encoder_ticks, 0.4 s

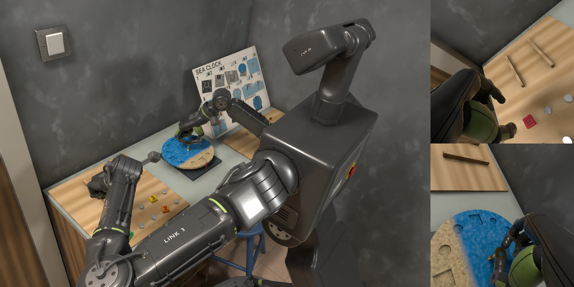R joints 29 18 -25 105 35 -84 -4, 501 -100 67, 0 1 -100, 79 61 1, 7, tips 18 31 106, 18 61 108, 6 45 65, -10 42 58, -22 41 52. L joints 42 75 -51 126 48 -64 51, 433 296 117, 0 -1 -100, -100 6 0, 21, tips 15 -22 125, 15 -71 126, 7 -44 74, -10 -40 66, -22 -39 59. Torso joints 445. Base. Camera -164 679 864, 45 -65 -61, -77 -63 9
2375,2256,1763,3237,2443,1094,2007,7,18,31,106,18,61,108,6,45,65,-10,42,58,-22,41,52,2523,2896,1465,3484,2598,1320,2624,21,15,-22,125,15,-71,126,7,-44,74,-10,-40,66,-22,-39,59,445,0,0,2048

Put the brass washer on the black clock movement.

2341,2264,1752,3259,2399,1146,2003,3,18,32,105,19,57,106,6,45,65,-10,42,58,-21,41,53,2523,2896,1465,3484,2598,1320,2624,20,15,-22,125,15,-71,125,7,-44,74,-10,-41,66,-21,-39,59,445,0,0,2048
